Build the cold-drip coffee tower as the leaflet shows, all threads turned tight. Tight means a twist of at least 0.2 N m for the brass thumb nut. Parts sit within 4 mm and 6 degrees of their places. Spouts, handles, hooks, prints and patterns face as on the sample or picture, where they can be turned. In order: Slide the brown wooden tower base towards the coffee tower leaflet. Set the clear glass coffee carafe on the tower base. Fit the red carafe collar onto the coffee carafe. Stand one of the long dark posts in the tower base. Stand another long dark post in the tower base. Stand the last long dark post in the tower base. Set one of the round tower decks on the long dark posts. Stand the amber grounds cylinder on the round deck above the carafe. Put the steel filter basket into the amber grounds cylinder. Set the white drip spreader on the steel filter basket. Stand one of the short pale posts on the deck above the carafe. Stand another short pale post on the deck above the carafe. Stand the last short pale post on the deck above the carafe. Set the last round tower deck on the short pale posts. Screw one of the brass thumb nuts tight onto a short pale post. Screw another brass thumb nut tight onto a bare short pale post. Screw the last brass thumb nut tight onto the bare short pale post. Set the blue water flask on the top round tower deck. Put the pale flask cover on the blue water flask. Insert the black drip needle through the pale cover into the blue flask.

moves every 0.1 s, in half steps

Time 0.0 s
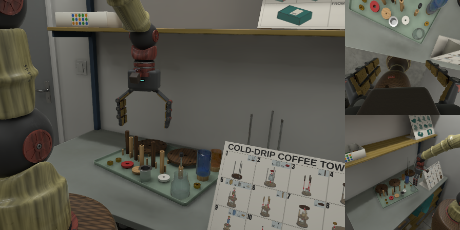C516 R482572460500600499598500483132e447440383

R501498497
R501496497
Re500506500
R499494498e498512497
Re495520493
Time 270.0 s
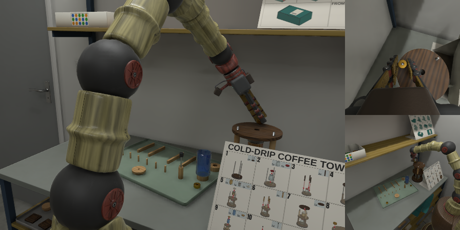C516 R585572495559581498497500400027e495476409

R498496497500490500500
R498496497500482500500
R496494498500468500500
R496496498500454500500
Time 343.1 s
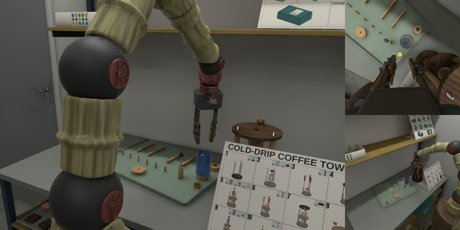C516 R533594490498599513599500516040e490473400

R483598497489464498500
R488598496488464496500
R492596496489466495500
R495590496491472494500
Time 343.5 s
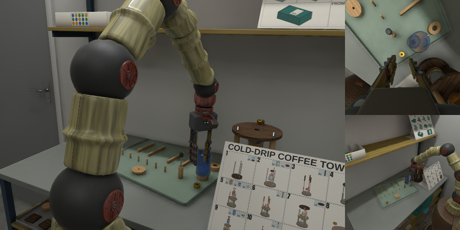C516 R531615489498600503591501541040e494481412

R496574498495480496500
R496556498498488497500
R499536498
R498522497500498500500
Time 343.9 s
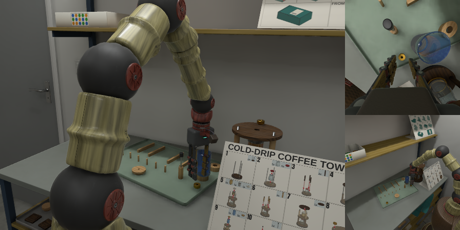C516 R530629489500600500586500550040e496487419

R499508498
hold
hold
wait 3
R501496497
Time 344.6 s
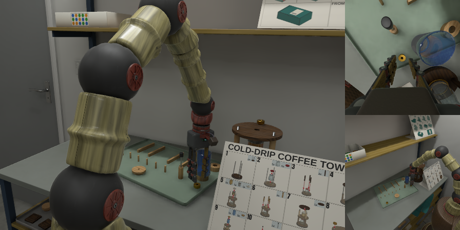C516 R530630489500600500586500551040e497487420

hold
hold
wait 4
R497502499500500500505
R494506499
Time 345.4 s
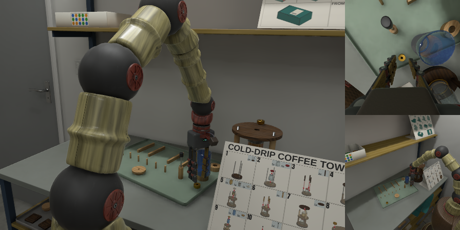C516 R530630489500600500586500551040e497488420

R494510499
R496510498
R499510498
R499510498
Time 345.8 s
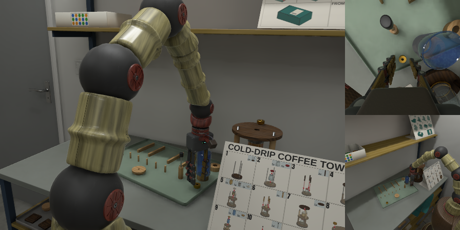C516 R529633489499600500586500551045e497489421

R499516498
R499522498
R499522498
R499518498
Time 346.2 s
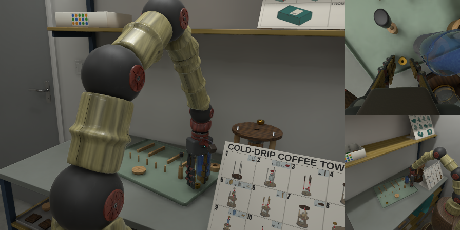C516 R529638489499600500586501551045e498491423

R499510498
hold
R499496498
hold
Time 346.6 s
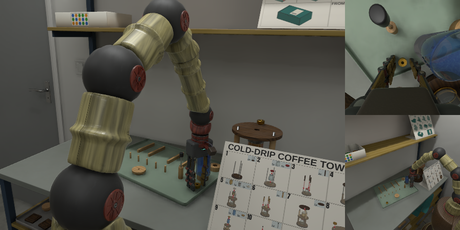C516 R529639489499600500586501551045e499492424

R499496498500500500474
hold
hold
hold
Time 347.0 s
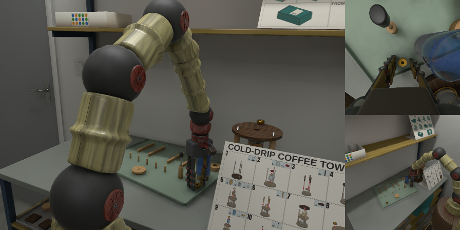C516 R529639489499600500586501551038e499492424

hold
hold
hold
hold
hold
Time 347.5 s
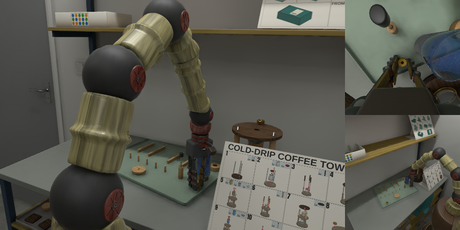C516 R529639489499600500586501551026e499492424

R499496498502500499490
hold
hold
hold
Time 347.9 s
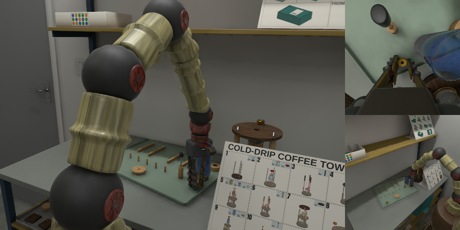C516 R529639489500600500586500551026e498492424

hold
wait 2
R499482498
R501464497
R501432497500496500500
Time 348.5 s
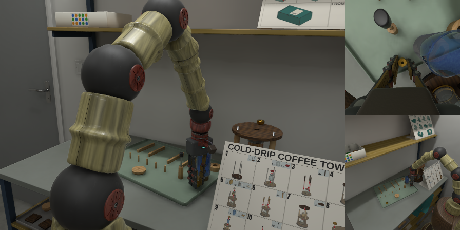C516 R529636490500600501586500551026e498490422

R500410493498490501500
R504390492500478500500
R507384488499468498500
R513380484499464498500
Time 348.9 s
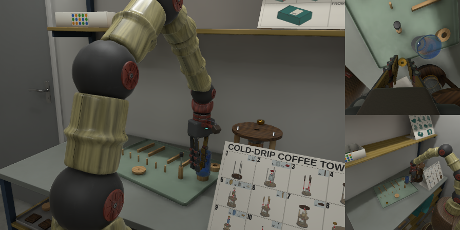C516 R530616488500600501578499562026e493481412

R519382478497464499500
R529390465498462501500
R538396457500462500500
R545400449500462500500
